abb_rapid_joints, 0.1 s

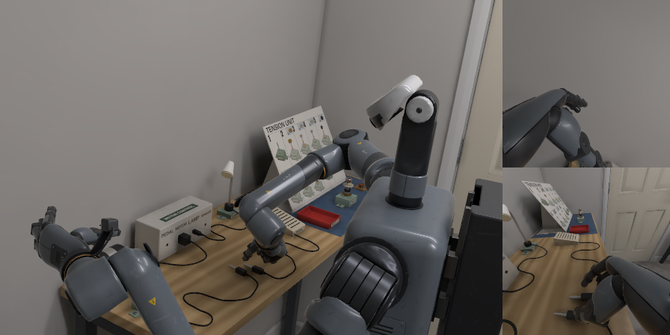R joints 62 77 -78 126 -129 108 19, 428 -313 60, 57 -22 -79, -50 -85 -13, 21, tips 17 20 124, 26 72 125, 6 44 75, -13 40 67. L joints 19 23 30 123 76 -76 57, 561 270 358, 21 -97 -14, -98 -20 -7, 96, tips 17 13 122, 29 -106 124, 6 -107 125, -18 -107 121. Torso joints 654. Base. Camera -39 1118 866, 31 -88 -35, -93 -36 9
T_ROB_R: MoveAbsJ [61.9,76.9,-78.3,125.7,-128.9,107.6,19.2], vmax, fine, tool0;
T_ROB_R: g_MoveTo 21.1;
T_ROB_R: Set_thumb [17.1,20.2,123.8];
T_ROB_R: Set_index [25.8,71.6,124.5];
T_ROB_R: Set_middle [5.6,43.9,74.9];
T_ROB_R: Set_ring [-13.1,40.1,66.7];
T_ROB_L: MoveAbsJ [18.8,22.8,29.9,123.0,76.4,-75.8,56.6], vmax, fine, tool0;
T_ROB_L: g_MoveTo 96.0;
T_ROB_L: Set_thumb [16.8,12.6,122.0];
T_ROB_L: Set_index [29.1,-105.9,123.5];
T_ROB_L: Set_middle [5.6,-106.9,124.6];
T_ROB_L: Set_ring [-18.0,-107.0,121.0];
Set_torso [653.8];
Set_base [0.0,0.0,0.0];

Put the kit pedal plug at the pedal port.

T_ROB_R: MoveAbsJ [60.6,76.8,-78.6,128.3,-129.0,108.2,21.9], vmax, fine, tool0;
T_ROB_R: g_MoveTo 20.9;
T_ROB_R: Set_thumb [17.2,20.2,123.9];
T_ROB_R: Set_index [25.7,71.7,124.5];
T_ROB_R: Set_middle [5.6,44.0,74.3];
T_ROB_R: Set_ring [-13.1,40.1,66.8];
T_ROB_L: MoveAbsJ [18.8,22.8,29.8,123.0,76.3,-75.8,56.6], vmax, fine, tool0;
Set_base [0.1,0.0,0.0];
